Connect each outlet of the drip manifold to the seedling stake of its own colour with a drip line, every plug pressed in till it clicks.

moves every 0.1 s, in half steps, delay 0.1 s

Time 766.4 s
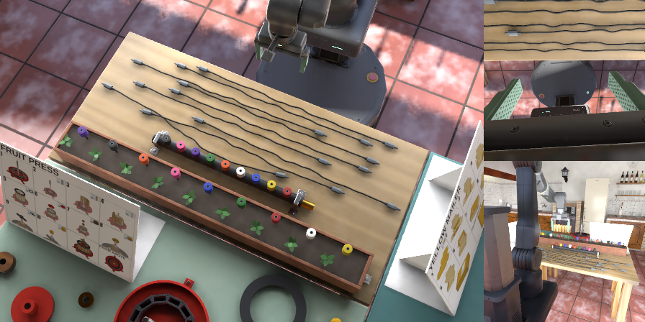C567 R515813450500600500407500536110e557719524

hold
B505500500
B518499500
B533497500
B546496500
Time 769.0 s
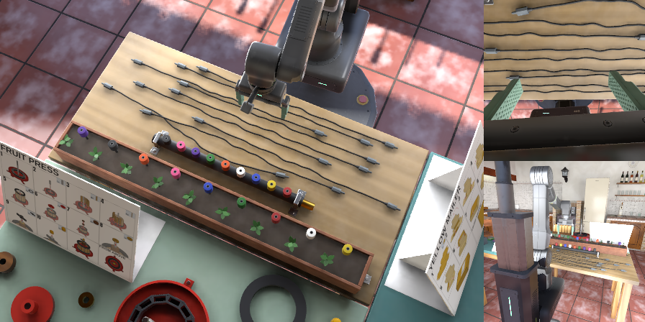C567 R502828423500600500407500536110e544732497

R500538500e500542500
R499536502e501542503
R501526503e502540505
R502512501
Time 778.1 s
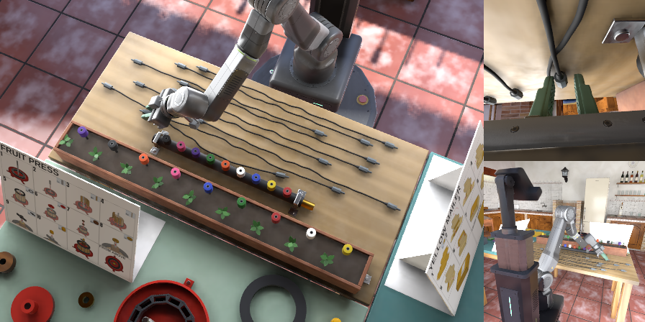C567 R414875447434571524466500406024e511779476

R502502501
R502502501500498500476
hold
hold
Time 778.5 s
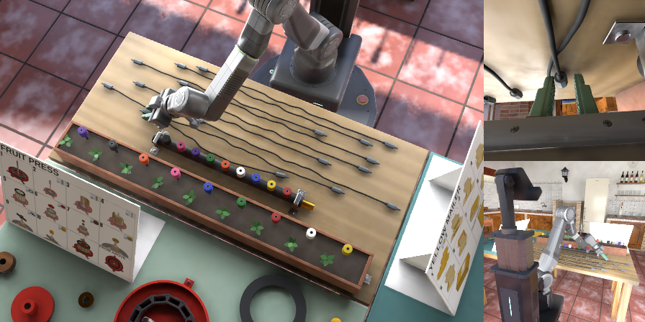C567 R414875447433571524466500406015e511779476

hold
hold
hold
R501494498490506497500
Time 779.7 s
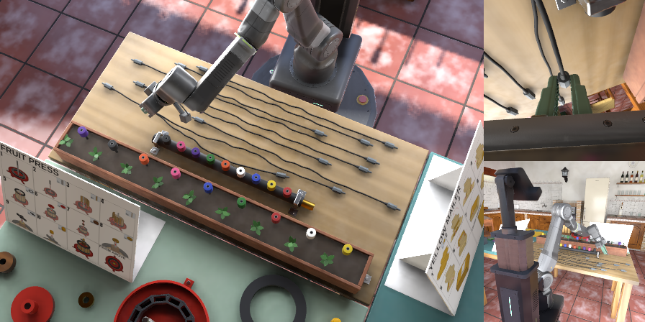C567 R417862444449585513441477423014e516775481

R524464479472522490500
R528468476472522490500
R529472474472522488500
R532476474472522488500
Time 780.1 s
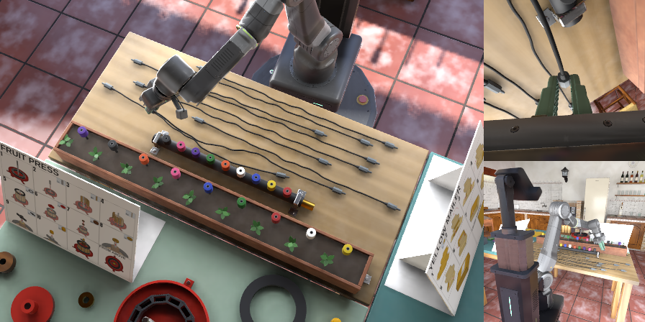C567 R422855439458591503427468440014e520773484

R533480472472522488500
R534482470472522490500
R534486468470522489500
R536490469471522487500
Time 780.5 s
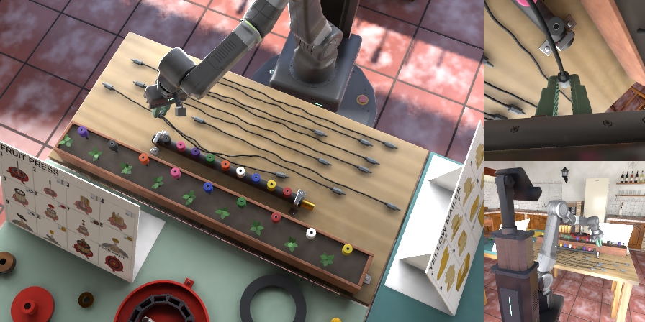C567 R429851432465593490415464461014e523771487

R536490469472522488500
R534492468472522490500
R534494468472522490500
R534494468472522488500
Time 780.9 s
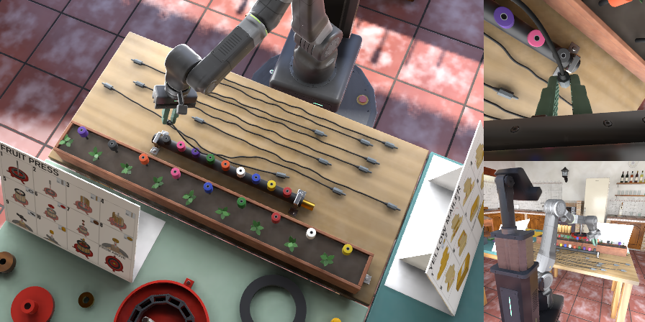C567 R436849425470592475408466483014e527770490

R536494469472522488500
R536494469472522488500
R534492468470522489500
R535492467470522489500
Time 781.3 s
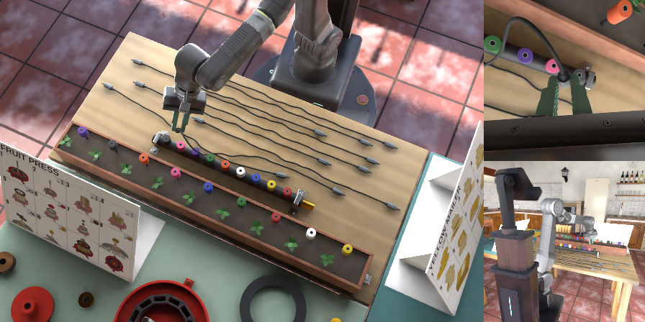C567 R444848418473588461404473506014e531769493

R535492467472522490500
R536498469472522488500
R533506472472522488500
R525516477472522490500
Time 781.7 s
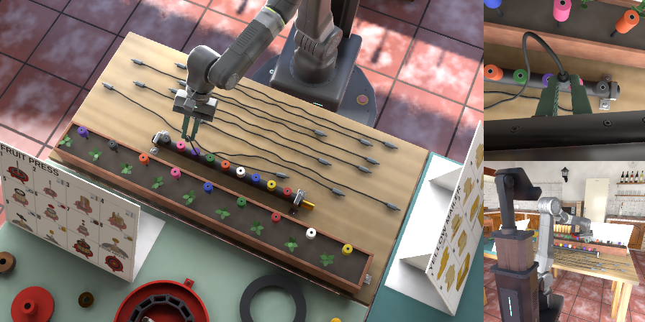C567 R451848411472581448405485527014e535767496

R516522486472522490500
R507520495478518491500
R503514499483512494500
R502508501490506497500
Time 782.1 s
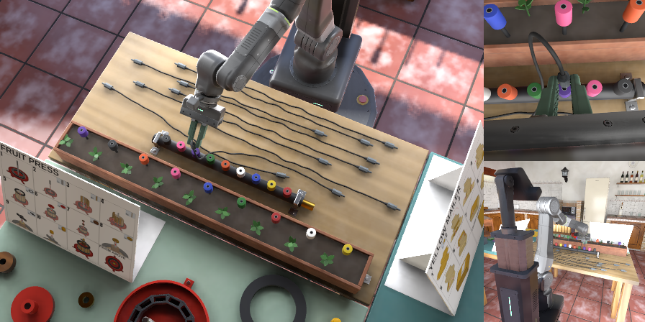C567 R454852408470572438409498542014e536767497

hold
hold
hold
hold
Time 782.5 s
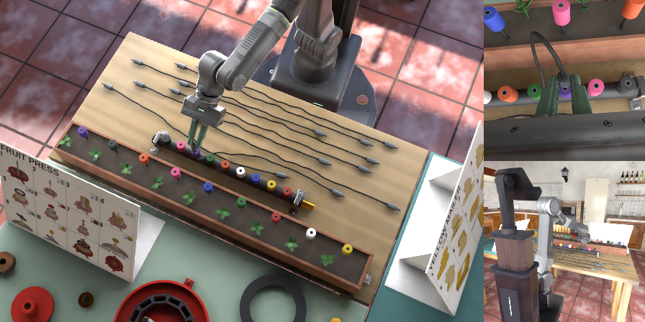C567 R454853408469571436410500544014e536767497

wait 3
R502508501
R504516502
R504516502
R503512499
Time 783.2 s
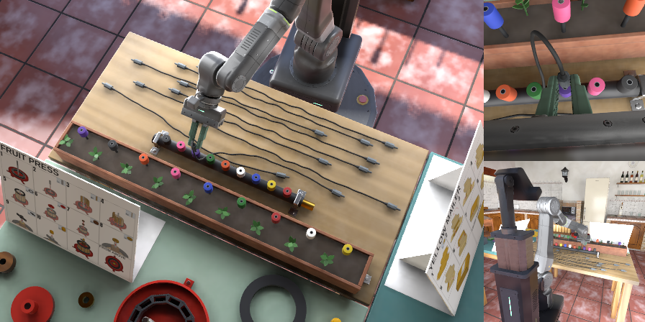C567 R454855409469571436410500544014e536767496

R501512498
R502512501
R502512501
R502512501500500500500
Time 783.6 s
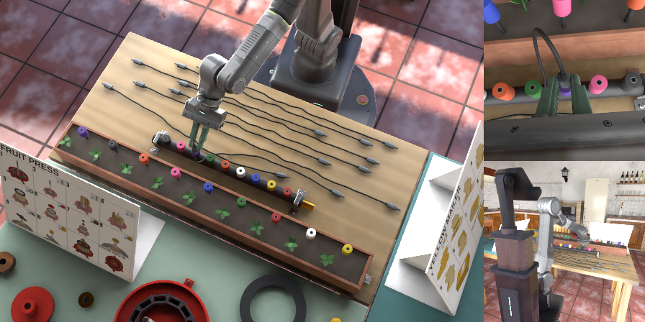C567 R454857408469570436410500544014e535767496

hold
hold
hold
R500522500
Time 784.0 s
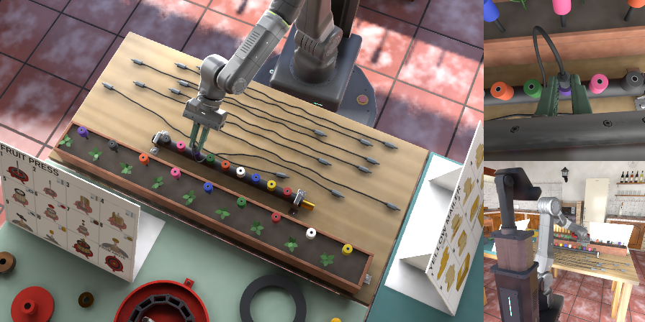C567 R454858409468570436410499544014e535767496

R500536500
R500534500
hold
R502520501
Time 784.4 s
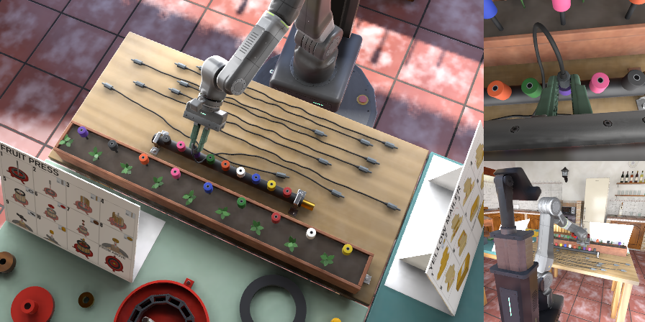C567 R454859409467568434410499544015e534768495

R502510501
R502500501
R502492501
R502490501
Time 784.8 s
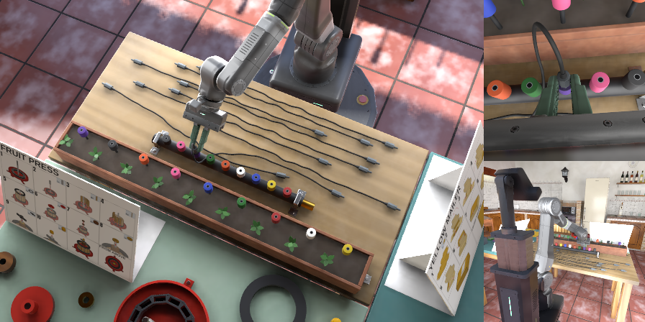C567 R454859409469570436410500544014e534768495

hold
R502490501
hold
R502492501497500501510
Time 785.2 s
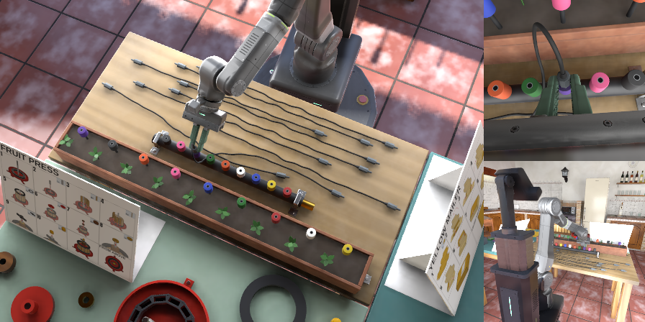C567 R454859408469571437410500544014e534768495

hold
hold
hold
R504498505
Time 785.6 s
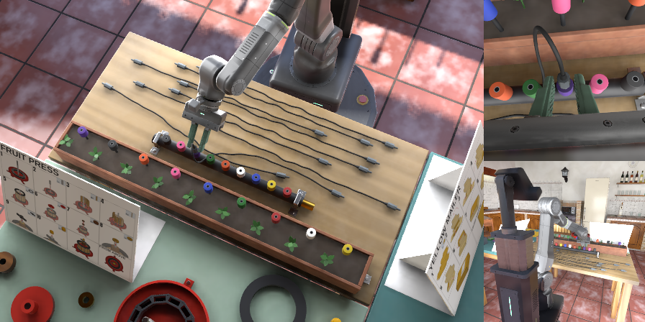C567 R454858408469570436410500544024e535768495

R506492510
R510478519501502498500
R519456528503508490500
R527442530506514480500
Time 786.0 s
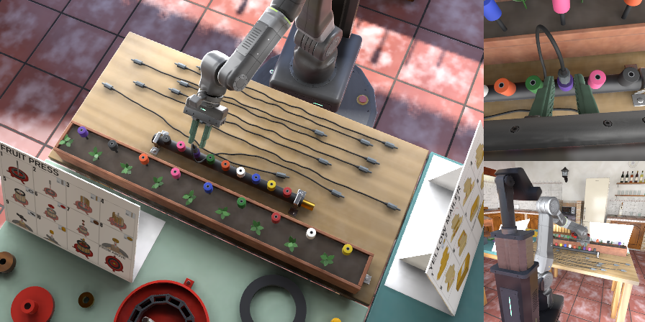C567 R456853412470572437411502546024e539766500

R540436518508518475500
R550440503510522472500
R561452487509524469500
R568466477509524469500
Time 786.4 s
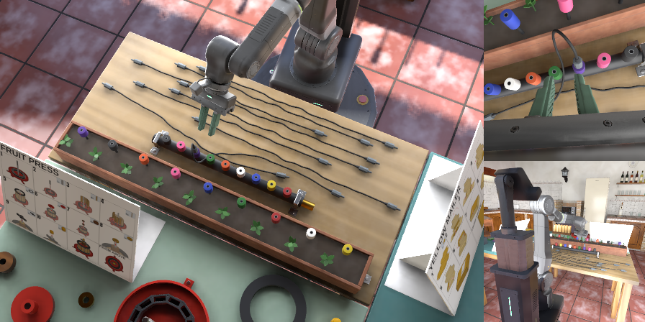C567 R465842414475580445420514558024e544766505

R573478472509522469500
R576486470509522469500
R576492470509524469500
R576494470509524469500
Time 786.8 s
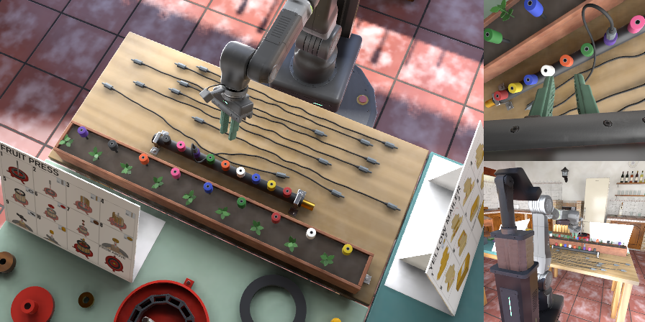C567 R481837408486588455436526572024e545766505

R578498471509522469500
R578502471509522469500
R576504470509522469500
R576506470508522468500
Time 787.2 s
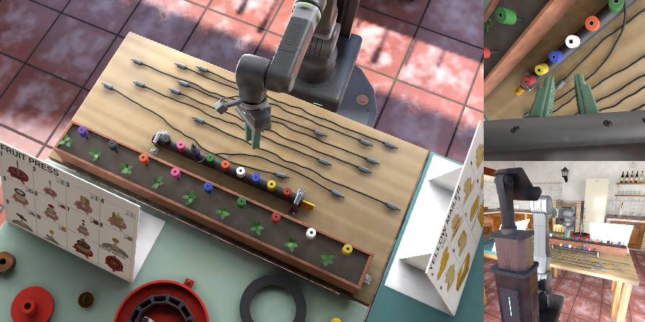C567 R500837401501593464459533585024e545766500

R576510470508522468500
R576514472509524469500
R576516472509524469500
R575520473509522469500
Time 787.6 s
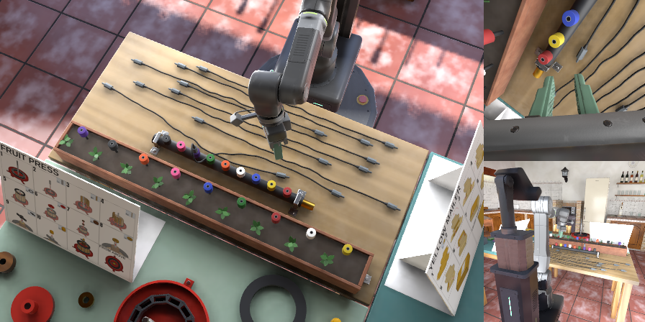C567 R514840395515594469480534592024e545767496

R573526472509522469500
R571528471508522468500
R567534474508522468500
R567538476509522469500
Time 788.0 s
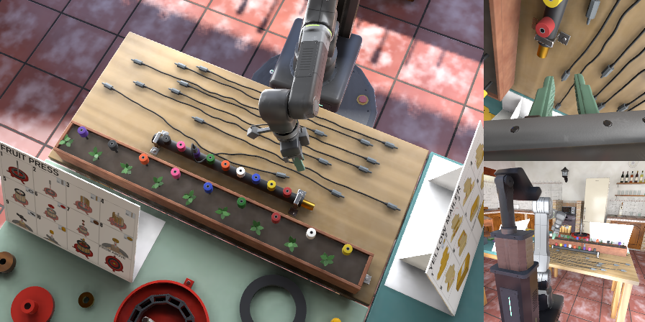C567 R530846389531590471503529596024e544768490

R564542477509524469500
R561546478509524469500
R557552478508522471500
R551554479508522471500
